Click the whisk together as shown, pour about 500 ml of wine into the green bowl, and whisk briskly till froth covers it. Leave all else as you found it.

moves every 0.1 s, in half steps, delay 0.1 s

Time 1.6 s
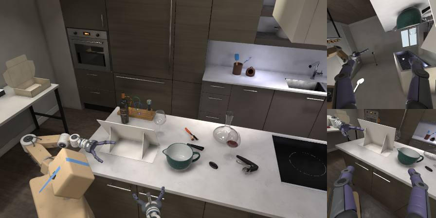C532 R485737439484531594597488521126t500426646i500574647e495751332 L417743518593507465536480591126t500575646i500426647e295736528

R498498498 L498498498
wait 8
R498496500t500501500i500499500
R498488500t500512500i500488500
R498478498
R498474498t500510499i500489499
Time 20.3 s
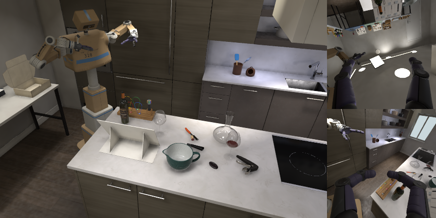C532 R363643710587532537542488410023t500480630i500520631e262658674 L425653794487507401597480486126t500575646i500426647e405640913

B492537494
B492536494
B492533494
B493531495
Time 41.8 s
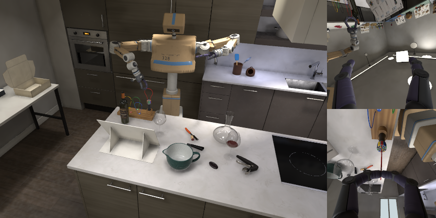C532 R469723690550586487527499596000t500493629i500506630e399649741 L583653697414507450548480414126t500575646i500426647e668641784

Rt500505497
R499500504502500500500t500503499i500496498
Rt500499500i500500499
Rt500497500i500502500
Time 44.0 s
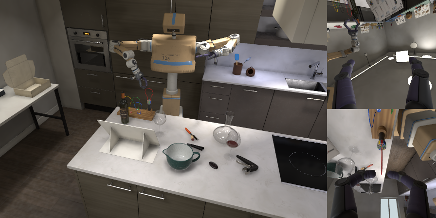C532 R467717691550586488527498596024t500480630i500520631e399646742 L583653697414507450548480414126t500575646i500426647e668641784

R427488514500500502500
R410510516
R401526518
R401538518
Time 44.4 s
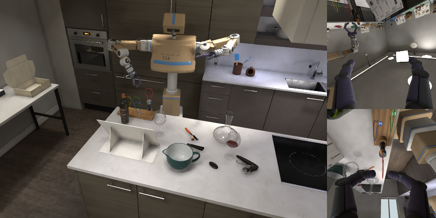C532 R452716693549586487527499596024t500480630i500520631e394646751 L583653697414507450548480414126t500575646i500426647e668641784

R403544519
R410546518500502502500e490512526
R410550518
R408548518
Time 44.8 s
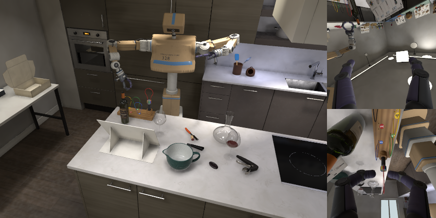C532 R431726697549586487527499596024t500480630i500520631e390651759 L583653697414507450548480414126t500575646i500426647e668640784

R407548520
R410548518
R412550517
R431548513499500504500
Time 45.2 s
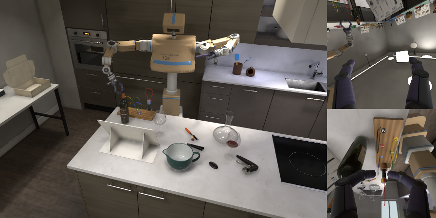C532 R411738700550586487527499596024t500480630i500520631e389654760 L583653697414507450548480414126t500575646i500426647e668640784

R450548511
R474538506
R491524504
R502510502
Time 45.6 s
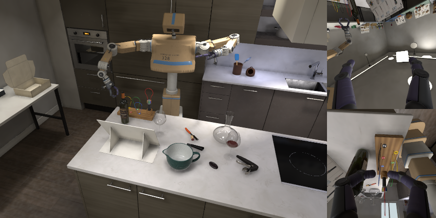C532 R401747702549586487527499596024t500480630i500520631e390658757 L583653697414507450548480414126t500575646i500426647e668640784

R502504502
R502500502
hold
R502498502
hold
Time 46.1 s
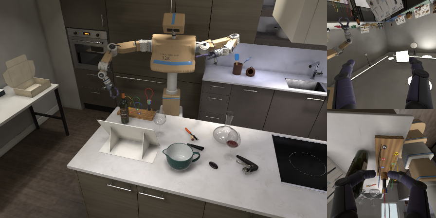C532 R401749702548587487527499596024t500480630i500520631e390659756 L583653697414507450548480414126t500575646i500426647e668640784

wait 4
R504496501
hold
R502496502
hold
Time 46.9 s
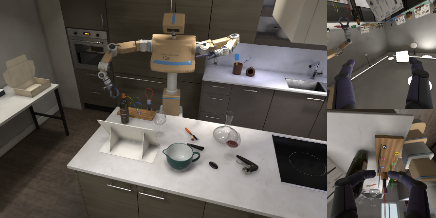C532 R402749702548587487527499596024t500480630i500520631e390659756 L583653697414507450548480414126t500575646i500426647e668640784

hold
R504504501
R509512498
R512520492
R514526493
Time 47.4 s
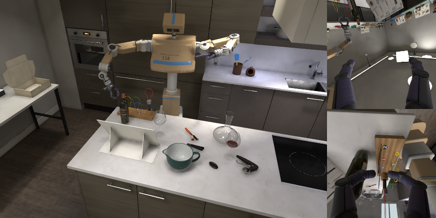C532 R403751701548587487527499596024t500480630i500520631e391660756 L583653697414507450548480414126t500575646i500426647e668640784

R515524495
R515520499
R512512503
R507506504
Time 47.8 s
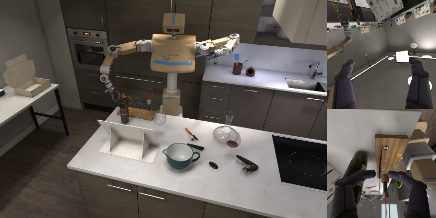C532 R405756700548587487527499596024t500480630i500520631e392663754 L583653697414507450548480414126t500575646i500426647e668640784

R503502503
hold
hold
R502496502t500505501i500495500
hold
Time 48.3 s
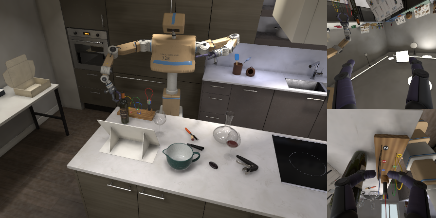C532 R406757700548587487527499596024t500480630i500520631e392663754 L583653697414507450548480414126t500575646i500426647e668640784

Rt500505500i500495500
Rt500503500i500495500
Rt500503500i500495500
Ri500495500
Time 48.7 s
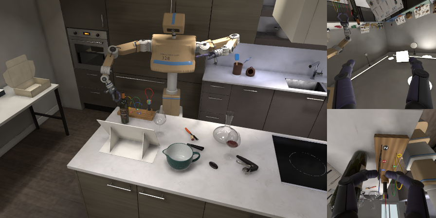C532 R406757700548587487527499596013t500485630i500515631e392663754 L583653697414507450548480414126t500575646i500426647e668640784

Rt500503500i500495500
Rt500504500i500495500
Rt500504500i500495500
Rt500504500i500495500
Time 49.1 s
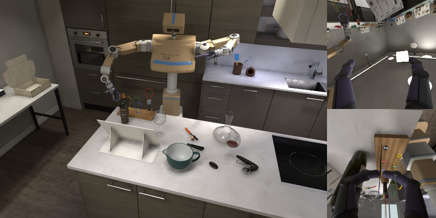C532 R406757700548587487527499596003t500489631i500509631e392663754 L583653697414507450548480414126t500575646i500426647e668640784

R502496502t500504500
R502488502t500500499i500498499
R502476502t500502497i500495496
R502458502500502500500t500503497i500493496
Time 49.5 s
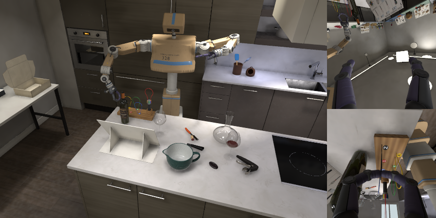C532 R406756700548587487527499596000t500492631i500506631e391663754 L583653697414507450548480414126t500575646i500426647e668640784

R503444505500506500500t500505498
R505436505500516500500t500505498i500493497
R506436508500526498500i500492495
R508434508500532498500t500506496i500491494
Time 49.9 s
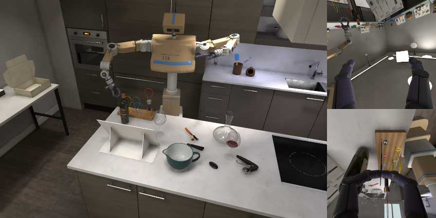C532 R406746700547587483534500594000t500492630i500505631e389658761 L583653697414507450548480414126t500575646i500426647e668640784

R508434508500536500500
R509434506500538500500t500507496i500489493
R509432506500538498500
R509432506500536498500
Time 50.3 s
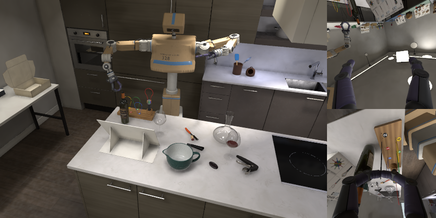C532 R408732701541587472557500582000t500492630i500505631e385656774 L583653697414507450548480414126t500575646i500426647e668640784

R511434507500536498500
R511436507500538498500
R515436506500538500500
R530438503500538500500
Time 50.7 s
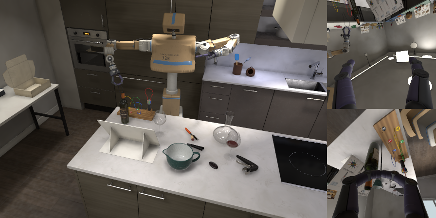C532 R409718702532587461578500563000t500493630i500505631e385656783 L583653697414507450548480414126t500575646i500426647e668641784

R549442499500538498500
R567448495500538498500
R574452492500536498500
R578452491500536498500
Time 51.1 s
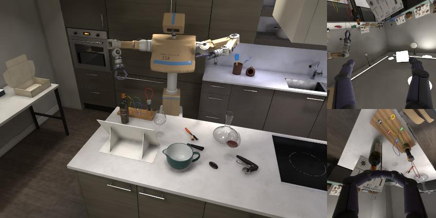C532 R418706701519586453592500538000t500493630i500505631e385654782 L583653697414507450548480414126t500575646i500426647e668641784

R580452492500538498500e524434413
R580452492500538498500e537410410
R578452491500538498500e557390413
R577452493502538498500e580376420
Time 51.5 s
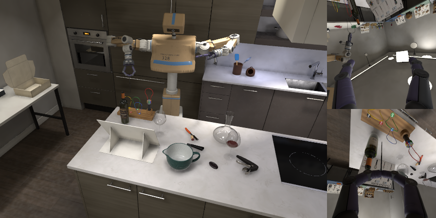C532 R435696699506586450599500511000t500493630i500505631e389640764 L583653697414507450548480414126t500575646i500426647e668641784

R577452493502538498500e601368437
R577452493500538498500e617374457
R578452491500538498500e631384475
R578456491500538498500e633408483
